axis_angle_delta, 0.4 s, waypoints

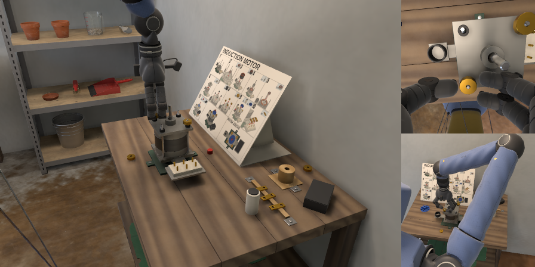R 624 -21 148, 0 0 -100, -6 -100 0, 26, tips 0 -25 158, 15 23 160, -15 23 160. Base. Camera 482 -881 542, 28 84 -47, 95 -31 0

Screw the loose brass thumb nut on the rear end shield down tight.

position: 0.0 0.0 -0.2; rotation: -0.03 -0.11 -0.99 0.4; gripper: 1.7; thumb: 0.0 0.4 0.0; index: 0.0 -0.5 0.0; middle: 0.0 -0.5 0.0
base: 0.0 0.0 0.1
